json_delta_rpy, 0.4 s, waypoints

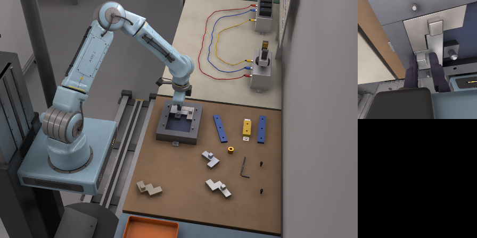R 424 320 906, 0 0 -100, -1 -100 0, 19. Base. Camera 611 -1035 2163, -10 71 -70, 99 16 2

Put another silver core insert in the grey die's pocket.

{"arm": {"position": {"x": -0.3, "y": 1.4, "z": 3.1}, "rotation": {"roll": -0.1, "pitch": 0.1, "yaw": 0.0}, "grip": 0.41}, "base": {"forward": 0.0, "left": 0.2, "turn_left": 0.0}}
